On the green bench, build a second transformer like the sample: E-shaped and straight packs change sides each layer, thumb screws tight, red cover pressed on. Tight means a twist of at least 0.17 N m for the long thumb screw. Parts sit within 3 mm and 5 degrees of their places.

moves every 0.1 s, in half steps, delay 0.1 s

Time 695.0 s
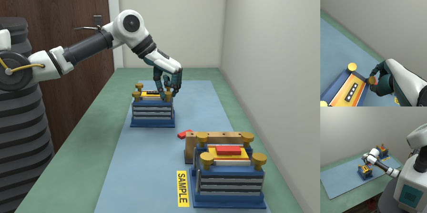C524 R507571429500600500600500497007t508531624i521562626m507544569r490542562l479541556e410544403

Rt504499500i496501500
Rt502497500i499503500
Rt501496500i500505500
Rt498497499i502503499
Rt492500500i507501500
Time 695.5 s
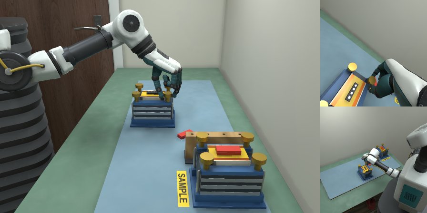C524 R507571429500600500600500497013t514527625i515566625m507544569r490542562l479541556e410544404

Rt487504500i512496500
Rt486507500i513493500
Rt492509499i508492499
Rt501511499i500490498
Rt509514499i494487497
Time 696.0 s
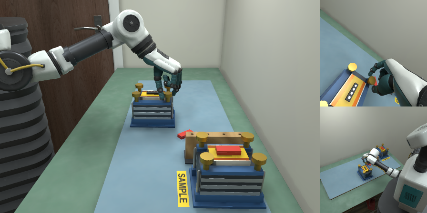C524 R507571429500600500600500497006t499532624i530562625m507544569r490542562l479541556e410544404

Rt512514498i492485495
Rt513508500i494489497
Rt513508499
Rt513508498i494489495
Rt513510497
